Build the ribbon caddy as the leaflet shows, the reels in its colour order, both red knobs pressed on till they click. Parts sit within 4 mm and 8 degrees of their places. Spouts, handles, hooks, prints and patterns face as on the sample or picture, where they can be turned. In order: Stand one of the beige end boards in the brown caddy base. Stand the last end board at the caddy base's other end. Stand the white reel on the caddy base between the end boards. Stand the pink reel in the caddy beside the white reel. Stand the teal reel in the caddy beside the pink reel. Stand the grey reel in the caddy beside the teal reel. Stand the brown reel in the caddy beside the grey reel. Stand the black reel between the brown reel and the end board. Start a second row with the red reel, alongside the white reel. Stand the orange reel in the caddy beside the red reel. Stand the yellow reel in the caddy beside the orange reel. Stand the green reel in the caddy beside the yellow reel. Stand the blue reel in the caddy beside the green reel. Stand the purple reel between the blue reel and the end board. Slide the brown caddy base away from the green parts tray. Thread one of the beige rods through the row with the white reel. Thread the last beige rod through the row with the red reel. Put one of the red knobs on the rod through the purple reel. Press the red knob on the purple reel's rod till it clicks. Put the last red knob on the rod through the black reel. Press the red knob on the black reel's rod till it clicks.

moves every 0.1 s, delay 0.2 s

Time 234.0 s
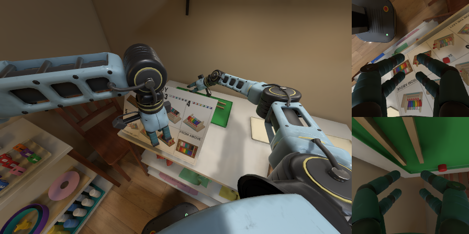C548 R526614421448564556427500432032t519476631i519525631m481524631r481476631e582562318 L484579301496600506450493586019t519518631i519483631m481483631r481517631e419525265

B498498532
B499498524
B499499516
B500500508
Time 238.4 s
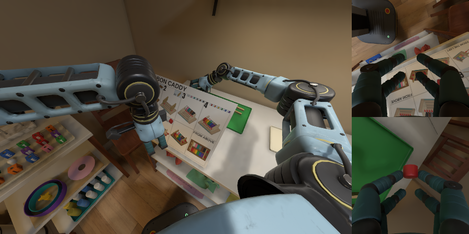C548 R524606399437572529424435495022t519481631i519520631m481516630r481484630e591555314 L482582296496600506450493586019t519518631i519483631m481483631r481517631e414526262

R502487465463519514500i500491498m500494498r500506498
R502487467464518512500t500506499
R502489471468515511500t500505499i500493498m500498500r500502500
R502491475473512509500t500503499i500495498m500501501r500498501
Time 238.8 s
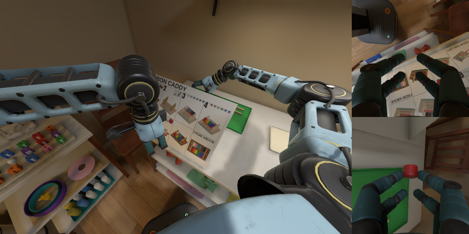C548 R525601386430570514440432543020t519482631i519518631m481512629r481488629e596553310 L482582296496600506449493586019t519518631i519483631m481483631r481517631e414526262

R501493481480509507500i500496498m500503501r500497501
R500495486486506504500t500502499i500497499m500504501r500496501
R500497491492504502500t500501500m500504501r500496501
Ri500498500
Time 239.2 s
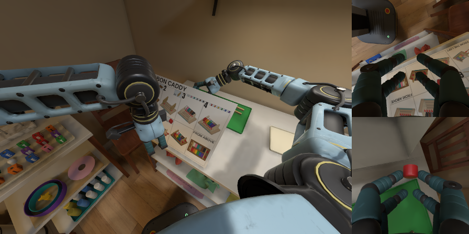C548 R526598378425566504455444570021t519482631i519519631m481512629r481487629e599553307 L482582296496600506449493586019t519518631i519483631m481483631r481517631e414526262

R500499497499500501500m500503501
Rr500498501
R499499499
hold
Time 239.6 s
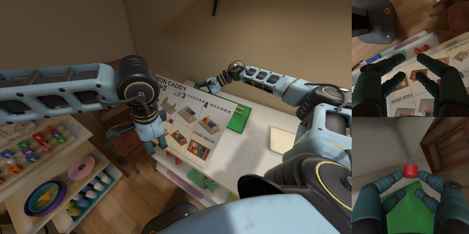C548 R526598377424565502457447574022t519481631i519520631m481516630r481484630e600553306 L482582296496600506449493586019t519518631i519483631m481483631r481517631e414526262

B500500496
Rt500501500i500498499m500501500r500499500 B500500489
B499500480
B499500472
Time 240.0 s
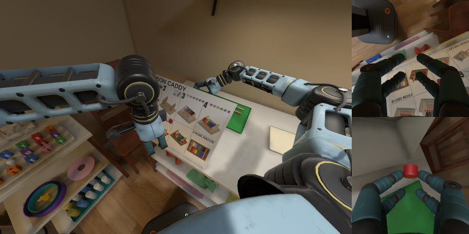C548 R526598377424565502457447573022t519481631i519520631m481517631r481483631e600553307 L482582296496600506449493586019t519518631i519483631m481483631r481517631e414526261

B499500465
B499500458
B499500451
B499500444
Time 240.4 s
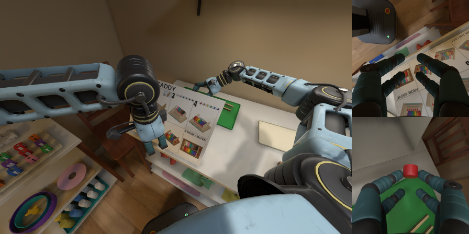C548 R526598377424565502457447573022t519481631i519520631m481518631r481482631e598553308 L482582296496600506450493586019t519518631i519483631m481483631r481517631e413526260

Ri500499500 B498501438
B498501433
B498500428
B498500424
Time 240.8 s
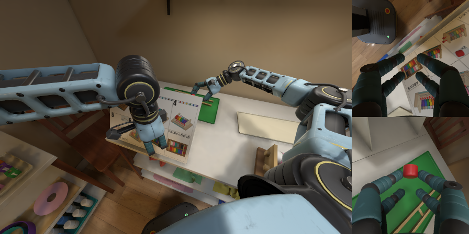C548 R526598377424565502457447573022t519481631i519520631m481518631r481482631e600553306 L482582296496600506449493586019t519518631i519483631m481483631r481517631e414526261

B498500422
B498500420
B498500418
B498501416
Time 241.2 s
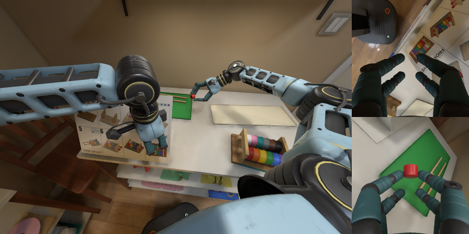C548 R526598377424565502457447573022t519481631i519520631m481518631r481482631e597553309 L482582296496600506450493586019t519518631i519483631m481483631r481517631e412526259

B498501417
B498501418
B498500420
B498500422
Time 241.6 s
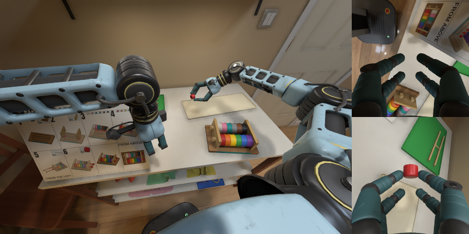C548 R526598377424565502457447573022t519481631i519520631m481518631r481482631e597553309 L482582296496600506450493586019t519518631i519483631m481483631r481517631e412526259

B498500426
B498500430
B498500435
B499501440
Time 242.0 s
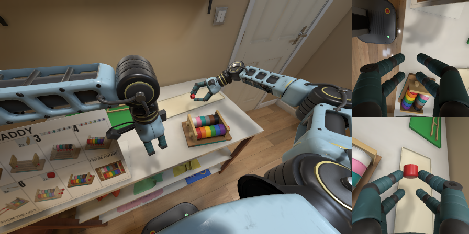C548 R526598377424565502457447573022t519481631i519520631m481518631r481482631e597553309 L482582296496600506450493586019t519518631i519483631m481483631r481517631e412526259

B499501446
B499500452
B499500459
B499500467
